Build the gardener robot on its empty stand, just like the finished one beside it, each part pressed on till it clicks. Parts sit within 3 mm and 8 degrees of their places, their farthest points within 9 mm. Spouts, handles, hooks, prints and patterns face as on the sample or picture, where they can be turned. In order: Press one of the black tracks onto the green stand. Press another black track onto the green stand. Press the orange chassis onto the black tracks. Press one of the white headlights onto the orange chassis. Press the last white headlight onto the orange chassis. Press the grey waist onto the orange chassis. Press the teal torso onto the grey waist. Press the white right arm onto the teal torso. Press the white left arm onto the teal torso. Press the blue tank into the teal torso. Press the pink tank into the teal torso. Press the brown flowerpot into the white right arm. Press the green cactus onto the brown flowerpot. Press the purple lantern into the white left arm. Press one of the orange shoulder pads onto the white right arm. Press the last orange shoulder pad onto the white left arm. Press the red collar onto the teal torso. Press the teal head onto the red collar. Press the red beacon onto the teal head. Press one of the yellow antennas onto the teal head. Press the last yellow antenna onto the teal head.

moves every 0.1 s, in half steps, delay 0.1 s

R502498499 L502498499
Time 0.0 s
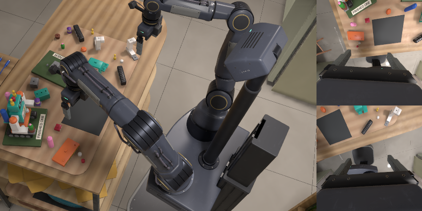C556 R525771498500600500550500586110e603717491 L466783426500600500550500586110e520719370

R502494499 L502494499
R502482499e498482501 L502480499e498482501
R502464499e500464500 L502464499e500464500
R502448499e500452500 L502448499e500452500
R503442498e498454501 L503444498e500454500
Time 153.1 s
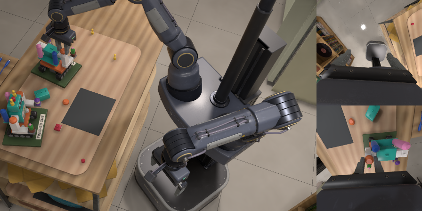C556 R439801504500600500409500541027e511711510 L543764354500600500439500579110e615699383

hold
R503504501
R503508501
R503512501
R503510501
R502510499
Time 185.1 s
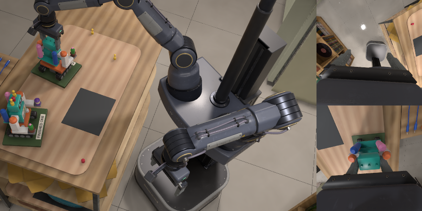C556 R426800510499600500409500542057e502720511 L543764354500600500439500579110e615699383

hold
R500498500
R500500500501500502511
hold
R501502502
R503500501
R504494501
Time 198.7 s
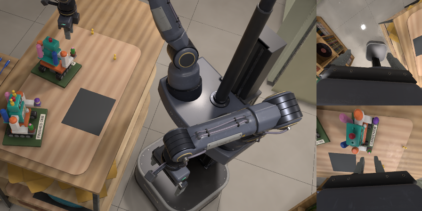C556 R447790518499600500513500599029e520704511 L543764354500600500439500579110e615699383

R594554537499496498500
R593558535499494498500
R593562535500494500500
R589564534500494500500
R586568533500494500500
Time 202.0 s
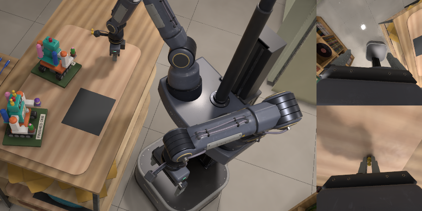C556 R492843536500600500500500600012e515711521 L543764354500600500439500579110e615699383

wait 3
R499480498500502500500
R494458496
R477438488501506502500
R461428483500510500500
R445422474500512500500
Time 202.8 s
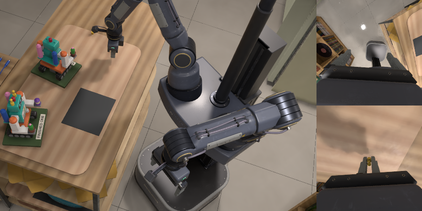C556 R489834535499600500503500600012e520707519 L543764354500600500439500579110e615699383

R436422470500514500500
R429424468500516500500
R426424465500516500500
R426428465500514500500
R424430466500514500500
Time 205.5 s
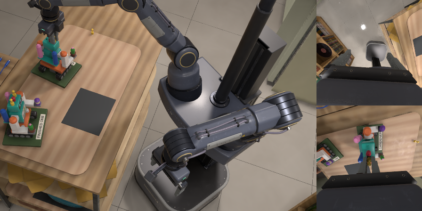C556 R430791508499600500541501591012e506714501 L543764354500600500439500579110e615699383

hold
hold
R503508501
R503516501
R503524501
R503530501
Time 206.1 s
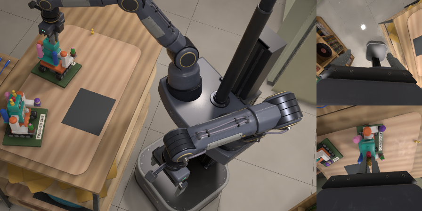C556 R430792508499600499541501591012e506714501 L543764354500600500439500579110e615699383

R501530502
R501530502
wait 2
R501516502
R501502502501500496511
R501500502
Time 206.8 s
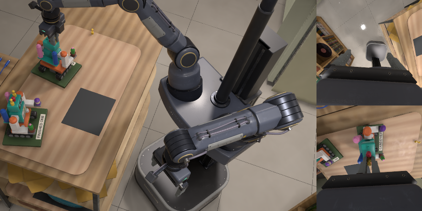C556 R430792508498600500541501591012e506714501 L543764354500600500439500579110e615699383

hold
hold
hold
hold
R504494501
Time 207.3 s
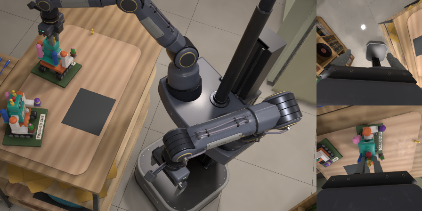C556 R430793508500600500541500591023e506714501 L543764354500600500439500579110e615699383

R504476501
R503456501501500502506
R505438509
R513434521
R527464552498498501500
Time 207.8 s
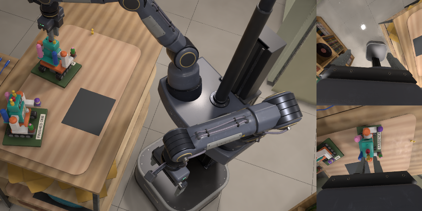C556 R431783509500600500541500591023e508712501 L543764354500600500439500579110e615699383

R541504579499496498500
R545536593499496498500
R544548589500494500500
R542556585501494502500
R544560584500494500500
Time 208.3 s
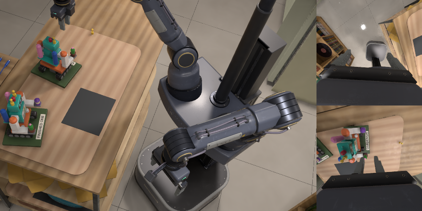C556 R440788529500600500538500593029e513709509 L543764354500600500439500579110e615699383

R542562583500494500500
R541562579
R541566579500496500500
R540568577500494500500
R537570576503494501500
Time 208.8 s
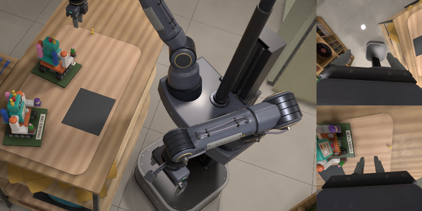C556 R451807552500600499533501594029e512713518 L543764354500600500439500579110e615699383

R539570576503494501500
R539572574500494500500
R535570569500494500500
R529564558
R522554543501496502500
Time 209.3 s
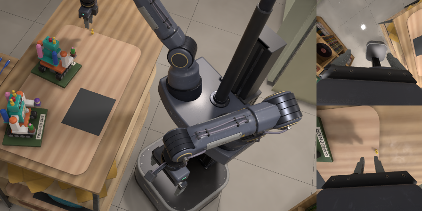C556 R459825570500600500528500596029e507721527 L543764354500600500439500579110e615699383

R516542530501496502500
R510530518
R507516508500498500500
hold
hold
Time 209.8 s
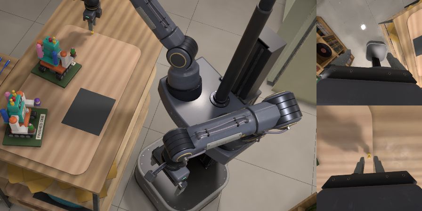C556 R461832575500600500526501597029e505725530 L543764354500600500439500579110e615699383

hold
R502506499
R502514499
R502526499
R502532499
R504534499
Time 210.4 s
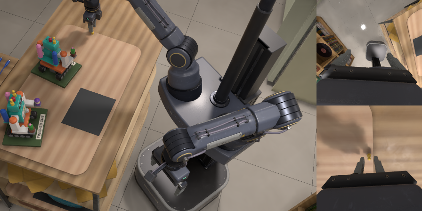C556 R461836574500600500526500597029e504727531 L543764354500600500439500579110e615699383

R504532499
R502524499
R502514499
R502504499
R502500499
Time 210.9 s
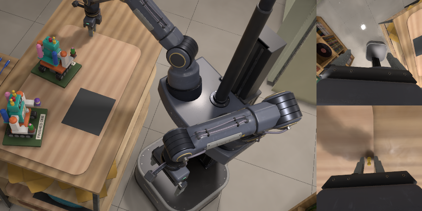C556 R461843574500600500526501597029e501731532 L543764354500600500439500579110e615699383

R502498499502500499471
hold
hold
hold
hold
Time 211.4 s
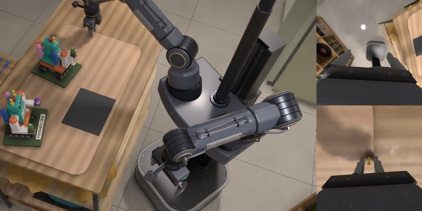C556 R461843574500600500526500597020e501731532 L543764354500600500439500579110e615699383

hold
hold
hold
R501476497
R498454492499502503500
R489428478501504502500
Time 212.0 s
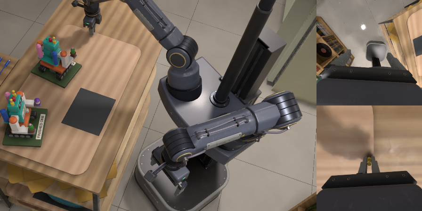C556 R461839574499600500526500597011e502729531 L542764354500600500439500579110e615699383

R479418463500504500500
R468410445499504498500
R460412435499506498500
R458416429500506500500
R458420428500506500500
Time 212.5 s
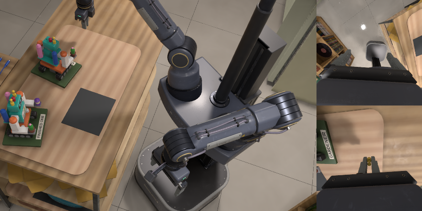C556 R452817560500600500531500595011e507718521 L543764354500600500439500579110e615699383

R454424424
R451426421500504500500
R451430419500506500500
R449430416498506501500
R449436416498506501500
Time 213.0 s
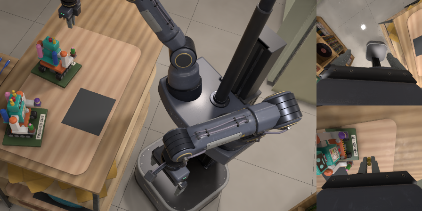C556 R441801542500600501535500594011e508714514 L543764354500600500439500579110e615699383

R447438414500506500500
R446444412500506500500
R449452414500504500500
R453464419498504501500
R461480433498504501500
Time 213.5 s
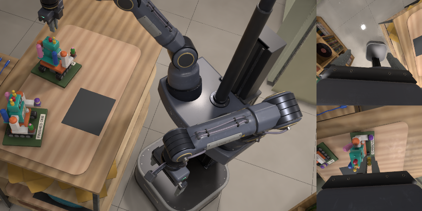C556 R425786518500600500539500592011e502718504 L543764354500600500439500579110e615699383

R473502456500504500500
R486516475
R498518492
hold
hold
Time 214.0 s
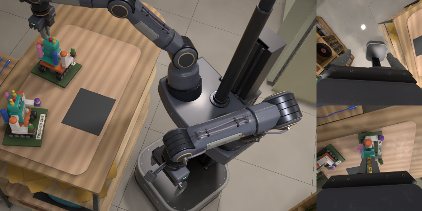C556 R421788512501600500541500591011e499722501 L543764354500600500439500579110e615699383

hold
R504502501
R504508501
R504510501
R502510499
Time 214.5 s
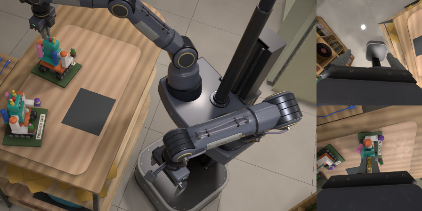C556 R422790512500600500541500591011e499722501 L543764354500600500439500579110e615699383

R502510499
R502510499
hold
hold
hold
R502508499
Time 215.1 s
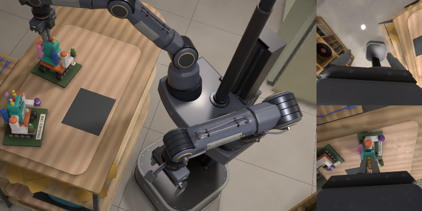C556 R421792512500600500541500591011e498722501 L543764354500600500439500579110e615699383

R502518499
R502524499498500501500
R502530499
R502532499
R504532499
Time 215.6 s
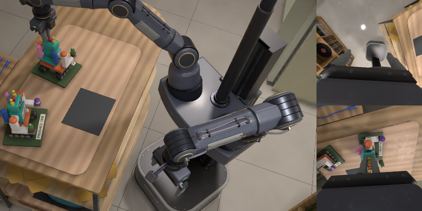C556 R421792512499600500541501591011e498722501 L543764354500600500439500579110e615699383

hold
hold
R504516499
R504502499501500496511
R504498499
hold
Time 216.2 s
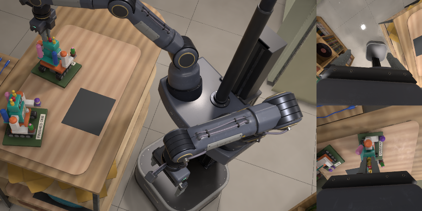C556 R421792512500600500542500591011e498722501 L543764354500600500439500579110e615699383

hold
hold
R503498501
R503494501
R503478501
R503460501501500502540
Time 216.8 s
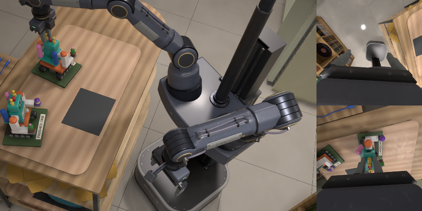C556 R421792512500600500541500591022e498722501 L543764354500600500439500579110e615699383

R506440506501500502540
R513428515500500500540
R529436543500500500540
R544452570500500500540
R553470584498500501530
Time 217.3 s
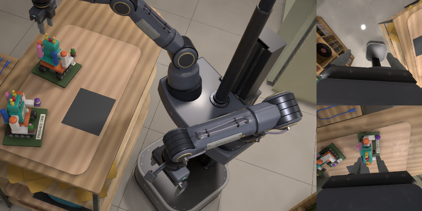C556 R424778516500600500541500591050e501719503 L543764354500600500439500579110e615699383

R553484584e531474526
R545496574e523482520
R536504560e516488518
R527510544e511492515
R519514527
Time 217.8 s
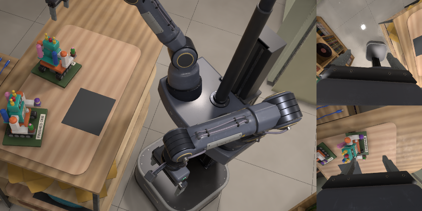C556 R435775536499600499541501591080e510712511 L543764354500600500439500579110e615699383

R513510513
hold
hold
hold
hold
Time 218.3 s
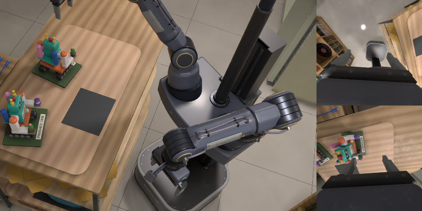C556 R437777539500600499541501591080e510712511 L543764354500600500439500579110e615699383

hold
hold
hold
hold
hold
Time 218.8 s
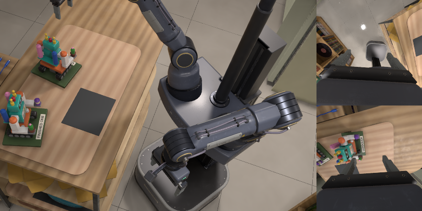C556 R437777539500600499541501591080e510712511 L543764354500600500439500579110e615699383

hold
R503498501
done
